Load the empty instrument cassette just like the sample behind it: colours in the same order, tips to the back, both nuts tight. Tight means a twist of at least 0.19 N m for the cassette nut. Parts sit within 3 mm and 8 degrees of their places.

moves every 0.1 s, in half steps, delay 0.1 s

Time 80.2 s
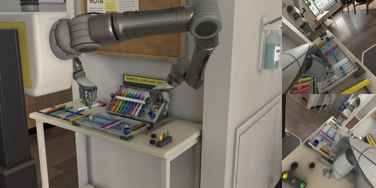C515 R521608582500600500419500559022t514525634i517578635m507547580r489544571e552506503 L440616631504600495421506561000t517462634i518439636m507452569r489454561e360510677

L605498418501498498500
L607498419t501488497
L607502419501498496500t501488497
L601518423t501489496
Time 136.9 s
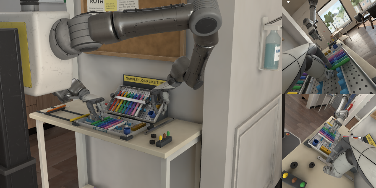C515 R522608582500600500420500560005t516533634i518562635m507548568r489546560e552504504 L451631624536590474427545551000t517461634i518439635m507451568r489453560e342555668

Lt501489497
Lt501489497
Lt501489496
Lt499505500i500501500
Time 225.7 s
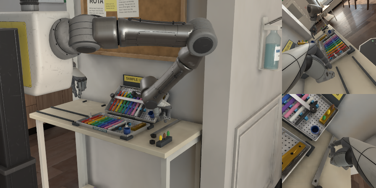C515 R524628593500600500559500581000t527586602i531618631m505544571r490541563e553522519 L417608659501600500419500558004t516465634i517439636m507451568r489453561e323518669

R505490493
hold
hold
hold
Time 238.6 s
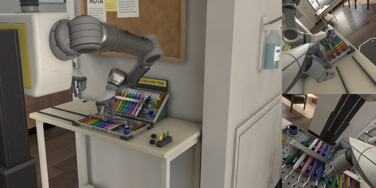C515 R460631621506599490439495421004t517537622i519564623m507548568r488547560e511540588 L417608659501600500419500558004t516465634i517439636m507451568r489453561e323519669

hold
Rt500506498
R501498496t500506498
Rt500506498
Rt500506498
Rt500506498
Rt500506498
Rt500506498
Rt500503499i500497499
Rt500499500i500499500
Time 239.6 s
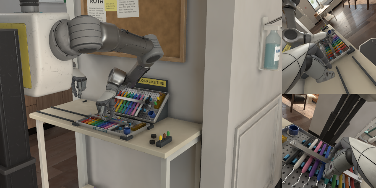C515 R460631621506599490439495421004t517537622i519564623m507548568r488547560e511540588 L417608659501600500419500558004t516465634i517439636m507451568r489453561e323519669

Ri500501500
hold
Rt500499500i500501500
Ri500501500
Rt499496500i499504500
Ri500504500
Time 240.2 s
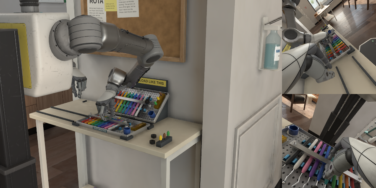C515 R460631621506599490439495421007t517534622i519566624m507548568r488547560e511540588 L417608659501600500419500558004t516465634i517439636m507451568r489453561e323519669

Rt500498500i500503500m500499505r500498504
Rt500499500i500502500m500498508r500499505
R501486496m500498508r500499506
R501464496m500500506r501499506
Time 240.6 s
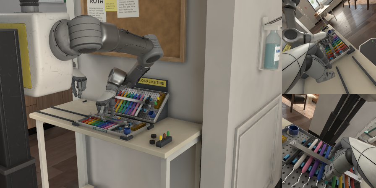C515 R460631621506599490439495421011t517531622i518570624m507547572r489545564e511540588 L417608659501600500419500558004t516465634i517439636m507451568r489453561e323519669

R501446498m500501504r501499505
R501438498m500501503r500499504e508456503
R499452496m500500502r500499502
R501474498
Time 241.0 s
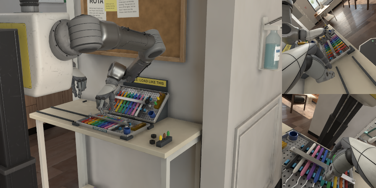C515 R460620621506599490439496421012t516531622i518571624m507547579r489544571e514531588 L417608659501600500419500558004t516465634i517439636m507451568r489453561e323518669

hold
R501498498
hold
Rt500499501i499501501m500500501
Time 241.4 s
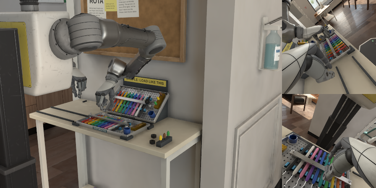C515 R460618621506599490439495421012t516531622i518571624m507547580r489543571e514531588 L417608659501600500419500558004t516465634i517439636m507451568r489453561e323518669

Rt498493507i499510508m499501511
Rt495478512i500524512m498515537
Rt494466510i504534509m498539550
Rt495469504i507525503m499562540
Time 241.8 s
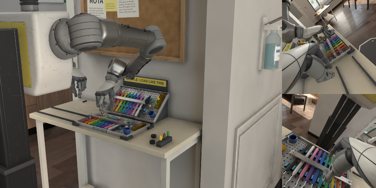C515 R460618621506599490439495421038t513517633i517590635m505552607r489543571e514531588 L417608659501600500419500558004t516465634i517439636m507451568r489453561e323518669

Rm501544518
Rt499491498i505506499m502527502
Rm502511500
hold
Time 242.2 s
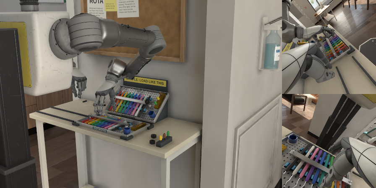C515 R460618621506599490439495421102t509491633i525611635m506608635r489543571e514531588 L417608659501600500419500558004t516465634i517439636m507451568r489453561e323518669

Ri500501500
R501492496t501505501i500496501m500494500
R501482496t501509501i500492501m500490500
R501468498t502511501i500490500m500489500
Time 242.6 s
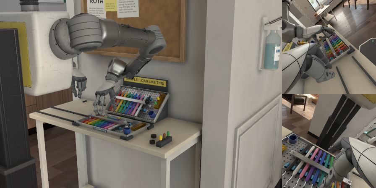C515 R460617621506599490439495421099t509493634i526608636m507609636r489543571e514531588 L417608659501600500419500558004t516465634i517439636m507451568r489453561e323518669

R499456497t502510500m500490500
R507460492t502509500m500490500
R519476481t502509500i500497499m500490500
R542492466501500503500t502510500i500493500m500489500
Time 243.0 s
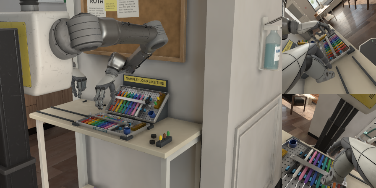C515 R462610620506599490439496421073t511507634i526599636m507594636r489543571e517525586 L417608659501600500419501558004t516465634i517439636m507451568r489453561e323518669

R568498445503500503500t502510500i500490500m500489500
R591500428505500504500t502509500i500490500m500489500
R603498417505498504500t502509500i500490500m500489500
R608498415504498501500t501509500i500489500m500494500
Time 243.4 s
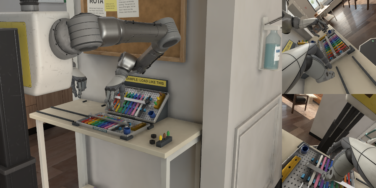C515 R476610609504600494439497421051t513518634i525588636m507582636r489543571e528523576 L417608659501600500419501558004t516465634i517439636m507451568r489453561e323518669

R608500415504498501500t500502500i500489500m500496500
R608510417503498503500t500502500i500495500
R608528417503500503500t500499500e549498403
R602552419503500503500t500507499i500497499m500496499r500500499e537514418
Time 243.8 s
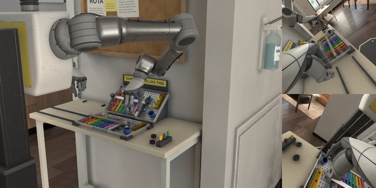C515 R498611592501600497440499420038t514523634i526578636m507576636r489543571e543519555 L417608659501600500419501558004t516465634i517439636m507451568r489453561e323518669

R591574428504498501500t500501500i500498500m500500499r500500501e524530436
R568572445502498501500t500502500i500498500m500500499r500500501e514536454
R539548467m500502500e506524477
R516524484e501514496
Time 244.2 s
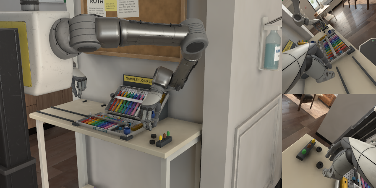C515 R515625579499600499440499420034t514525634i526576636m507575635r489543572e549523540 L417608659501600500419500558004t516465634i517439636m507451568r489453561e323518669

R504508495501500498500e499506502
hold
hold
L499500496499500502500
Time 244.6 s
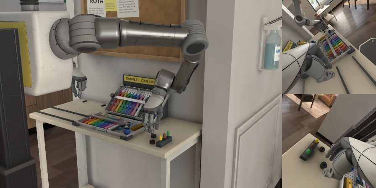C515 R516627578500600500440500420034t514526634i526575636m507576635r489543572e549525539 L417608659501600500419500558004t516465634i517439636m507451568r489453561e323518669

hold
hold
hold
hold
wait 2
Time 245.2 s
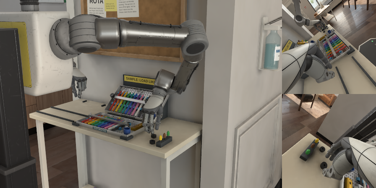C515 R516627578500600500440500420034t514526634i526575636m507576635r489543572e549525539 L417608659500600500419500558004t516465634i517439636m507451568r489453561e324518669

R498508499
R497516497
R497524497
R497526497
R499522497
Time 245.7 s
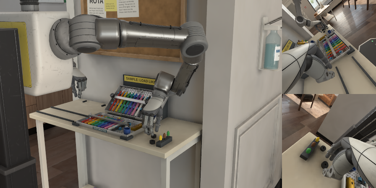C515 R516630578500600500440500420034t514526634i526575636m507576635r489543572e549527540 L417608659500600500419500558004t516465634i517439636m507451568r489453561e324518669

R499514497
hold
R499500497
hold
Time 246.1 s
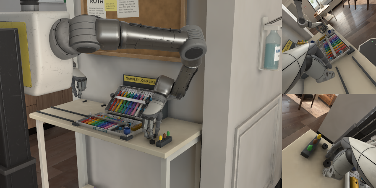C515 R515633578500600500440500420034t514526634i526575636m507576635r489543572e548529540 L417608659500600500419500558004t516465634i517439636m507451568r489453561e324518669

hold
Rt501503500i500496500m500497500
Rt501505500i500495500m500496500
Ri500495500m500496500
Rt501504500i500495500m500496500
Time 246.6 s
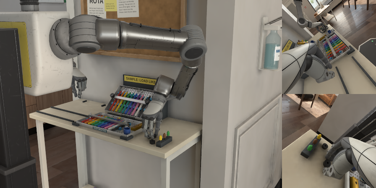C515 R515633578500600500440500420027t515529634i526571636m507573635r489543572e548529540 L417608659500600500419500558004t516465634i517439636m507451568r489453561e324518669

Rt501504500i500495500m500496500
Ri500494500m500496500
Rt500501500i500497500m500496500
Rt500499500i500500499m500496500
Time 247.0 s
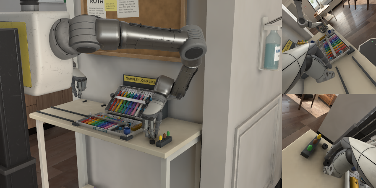C515 R515633578500600500440500420019t515532634i526567636m507568635r489543572e548529540 L417608659500600500419500558004t516465634i517439636m507451568r489453561e324518669

Rt500499500m500495500
Rt500504499i500496499m500500499r500500499
Rt501510498i499494499m500499499r500500498
Rt501509498r500500497
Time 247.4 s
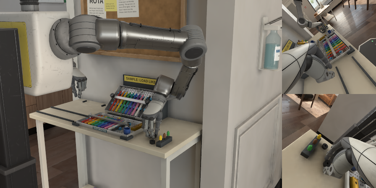C515 R515633578500600500440500420019t515531634i526566635m507566635r489543571e548529540 L417608659500600500419500558004t516465634i517439636m507451568r489453561e324518669

R501494498t501506499i499496500r500500497
R499484497t501507498i499495499r500500497
R498462499502496501500t501508498m500497499r500500497
R498436499500492500500t501508498i499494498r500500497
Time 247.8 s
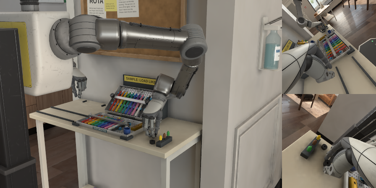C515 R515631578500600500441500420017t516532634i526566636m507566635r489543567e548528540 L417608659500600500419500558004t516465634i517439636m507451568r489453561e324518669

R496432501500478500500t501508498r500500497
R492448504500458500500t501509498i499494498r500501497
R489472507500436500500t501510498i499493498m500496499r500501497
R486488510498418499500t501512497m500496498e475480572
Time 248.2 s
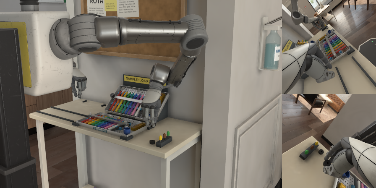C515 R514620579500600501459501409017t516532634i526565636m507566635r489544563e549520541 L417608659500600500419500558004t516465634i517439636m507451568r489453561e324518669

R483496511498408499500t501512497r500501498e466484579
R483498511498406499500t501511497e466482573
R484500509498408499500t501511497r500501499e467484565
R484500509501406498500e467482558
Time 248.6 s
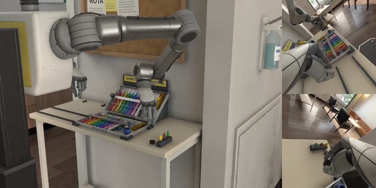C515 R511619581499600500522500402016t516533634i526565636m507566635r489545561e543516554 L417608659500600500419500558004t516465634i517439636m507451568r489453561e324518669

R484498509501406498500e466480554
R484500509501406498500e468474548
R483498511498406499500
R483498511498406499500t501511497i498492497m500497499r500501499
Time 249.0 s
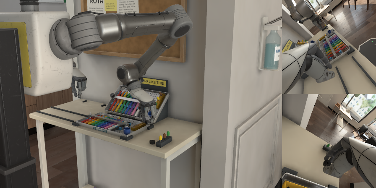C515 R508619584500600500578500438016t516533634i526565636m507566635r489546561e537511564 L417608659500600500419500558004t516465634i517439636m507451568r489453561e323518669

R484500509501406498500
R484500509503406499500
R484498509500408500500
R484498509500408500500e482466515
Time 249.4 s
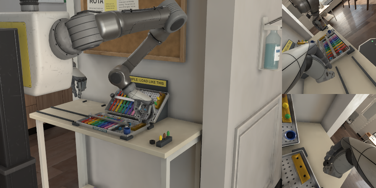C515 R505619587500600500600500500016t516533634i526565636m507566635r489547560e532506570 L417608659500600500419500558004t516465634i517439636m507451568r489453561e324518669

R484500509500406500500e487466508
R482500510502406501500
R471500517502402501500e521484471
R453498532502396501500e546504442
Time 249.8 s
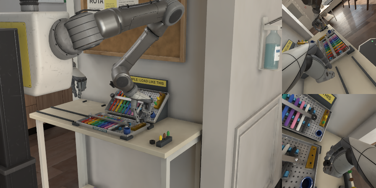C515 R501619590500600499578500563016t516533634i526565636m507566635r489547560e529499572 L417608659500600500419500558004t516465634i517439636m507451568r489453561e324518669

R437498548502398501500e546516440
R427498557502412501500e530520464
R435502552502436501500e513522488
R456508535501464503500e508526494
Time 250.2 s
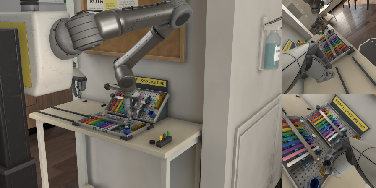C515 R488619600501600499522500598016t516533634i526565636m507566635r489547560e536501564 L417608659500600500419500558004t516465634i517439636m507451568r489453561e324518669

R477510517501486503500
hold
R499500497501500503500
R501500496501500503500 L501498496
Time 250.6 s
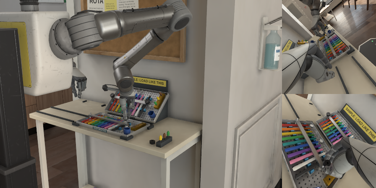C515 R484620604501600500511500599016t516533634i526565636m507566635r489547560e536504564 L417608659500600500419500558004t516465634i517439636m507451568r489453561e324518669

hold
hold
R501502498e507508492
R501504498e511516487
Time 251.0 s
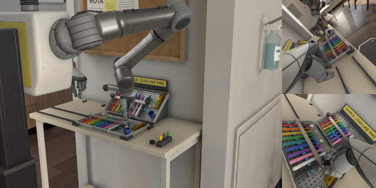C515 R484621604500600500511500599016t516533634i526565636m507566635r489547560e537504564 L417608659500600500419500558004t516465634i517439636m507451568r489453561e324518669

R503508497e511520487
R503508497e511518487
R501512496
R501514498
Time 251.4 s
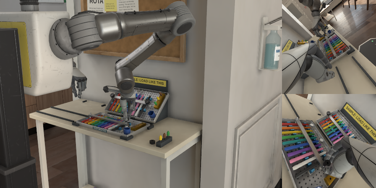C515 R484622604500600500511500599016t516533634i526565636m507566635r489547560e539508561 L417608659500600500419500558004t516465634i517439636m507451568r489453561e324518669

R501512498
R501508498
hold
hold
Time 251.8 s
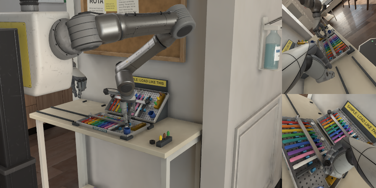C515 R484625604500600500511500599016t516532634i526564635m507565635r489547560e539511561 L417608659500600500419500558004t516465634i517439636m507451568r489453561e324518669

R501500498500526500500t501516496i498491497m500497499r500500501
R501500498500554500500t503528490i497485494m499491496r500499502
R501500498500584500500t505539482i496479491m499485493r500499501e486562529
R501500498500604500500t505539482
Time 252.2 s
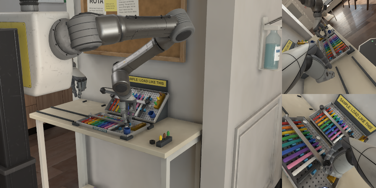C515 R484625604500600500535500594015t516533634i526564635m506564634r489546561e539515562 L417608659500600500419500558004t516465634i517439636m507451568r489453561e324518669

R500500500501614498500t505540482i496478491r500501499
R500500500501616498500t505539482
R501500498501616498500t505539482m499486494e459564539
R498502499500616500500t505540481i493481491e447522556
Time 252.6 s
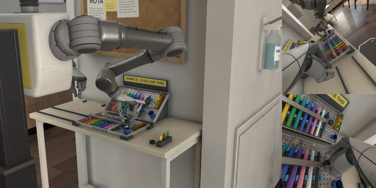C515 R485625603499600500592501540012t516534634i530561635m507563634r489547561e533531569 L417608659500600500419500558004t516465634i517439636m507451568r489453561e323519669

R500502500498616499500t505540481e445494559
R500500500498618499500t505539481e458486547
R502500501500616500500t505539481e474494527
R502500501500616500500t505539482i491480491
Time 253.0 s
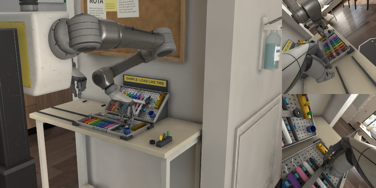C515 R484625603500600500591500460011t516534634i530561635m506563634r489547561e524533579 L417608659500600500419500558004t516465634i517439636m507451568r489453561e324518669

R504500501500618500500t505538482
R504500499500618500500t505538482i493478490
R501500498500616500500t505538482i498475489
R501500498502616501500t505538482i499475489m501487494
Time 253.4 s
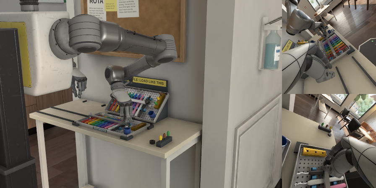C515 R484625604501600500532499405014t516534634i522566636m505563635r489547561e526539576 L417608659500600500419500558004t516465634i517439636m507451568r489453561e324518669

R501500498501616503500t505538482
R501500498501616503500t504538482i502472488
R503500499502618501500t504538482
R503500497502618501500t504538482m500488494
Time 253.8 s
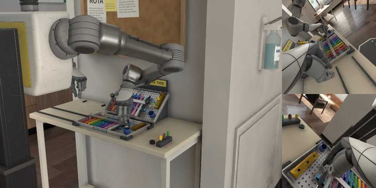C515 R484625604500600499452499412014t516534634i523567636m507563635r489547561e533547563 L417608659500600500419500558004t516465634i517439636m507451568r489453561e324518669

R506500496502618501500t504538482
R504500495502618501500t504538482i495475488
R504500495502616501500t503537483m499487494
R504500495502616501500t504537483i494476489
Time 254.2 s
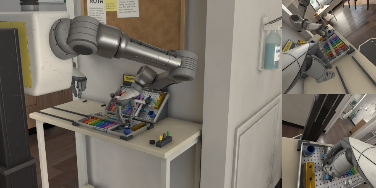C515 R484625604501600499401501486012t516535634i530563635m507564635r489547561e543552538 L417608659500600500419500558004t516465634i517439636m507451568r489453561e324518669

R502500494502616501500t504537482
R502500494504614501500t504537482i490480491m498486493e521488416
R500498494503596503500t504537482
R499498496503574503500t504537483
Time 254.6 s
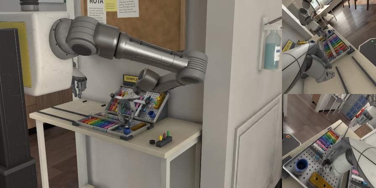C515 R485625604501600500415501553011t516535633i530562635m506564634r489547561e547549525 L417608659500600500419500558004t516465634i517439636m507451568r489453561e324518669

R498498499501540503500t504536483i492477489
R500498500502514501500t504536483
Rt504537483
Rt504537483m501487494
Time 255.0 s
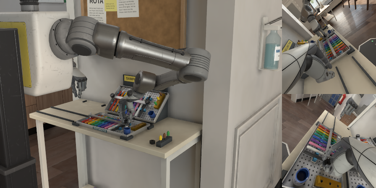C515 R485625604500600500431500573010t516536634i533560634m505563634r489547561e549547520 L417608659500600500419500558004t516465634i517439636m507451568r489453561e324518669

R497498497500500500500t504537482
Rt505537482i488479489
Rt502520493i492489495m499493497
Rt500501500i501499500m499499500
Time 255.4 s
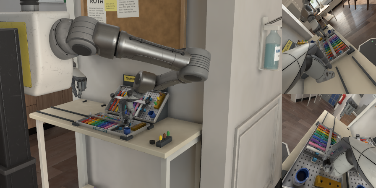C515 R485625604500600500432500573012t516535634i530562635m507564635r489547561e549547520 L417608659500600500419500558004t516465634i517439636m507451568r489453561e324518669

Rt500499500i503498499m499500500
Ri502499500m500501500
Rt500500499i500500499
Ri500502500m500502500r500500501
Rt500497500i499507500m500506500r500499503
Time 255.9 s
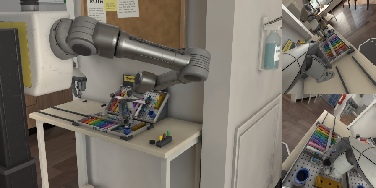C515 R485625604500600500431500573015t516532634i534562635m506565635r489547561e549547520 L417608659500600500419500558004t516465634i517439636m507451568r489453561e324518669

Rt499493500i497511500m501511500r500498506
Rt498490500i496512500m501513500r500497507
Rt499493501i495510501r500498506
Rm500503500r500499504
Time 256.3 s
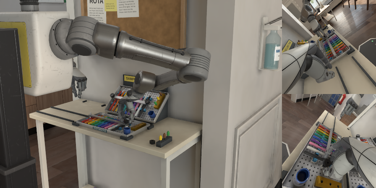C515 R485625604500600500431500573031t515526634i531572634m506575635r489544566e549547520 L417608659500600500419500558004t516465634i517439636m507451568r489453561e324518669

Ri497502500r500500503
R499498497500488500500i498500500
R499500497500464500500
R499502497500436500500
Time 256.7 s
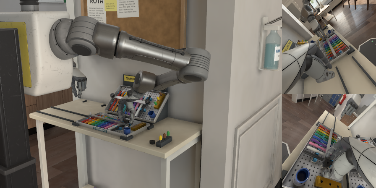C515 R484625604500600500429500571039t514523635i526578635m507579635r489544571e549547520 L417608659500600500419500558004t516465634i517439636m507451568r489453561e324518669

R499502497500412500500
R500500500500398500500
R498498499500392500500
R498496499500390500500
